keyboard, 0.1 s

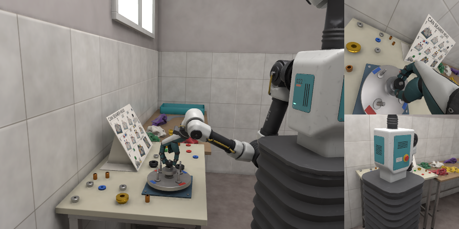R -1 418 1049, 0 100 -1, -83 1 56, 30, tips 15 24 125, 24 70 126, 6 69 126, -10 43 56, -22 42 51. Base. Camera 1379, 0 20 98, 100 -2 0

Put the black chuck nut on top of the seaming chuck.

> d1 r2 w1 q11 z6 thumb 0 -3 0 index 0 3 0 middle 0 3 0
